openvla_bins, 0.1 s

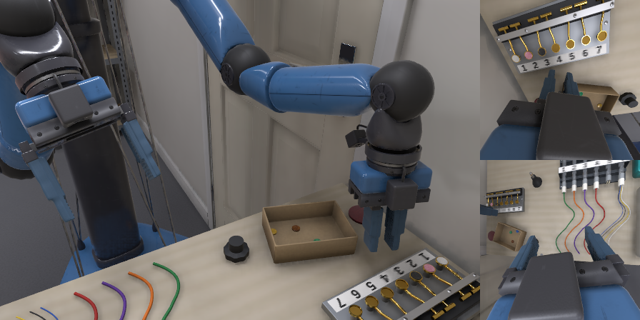R -151 34 409, 45 89 6, -78 43 -46, 94. L 212 119 526, 5 92 40, -100 8 -4, 21. Camera 443, 0 -86 -52

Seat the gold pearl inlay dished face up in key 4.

128 128 128 128 128 128 255 123 127 131 129 140 134 57
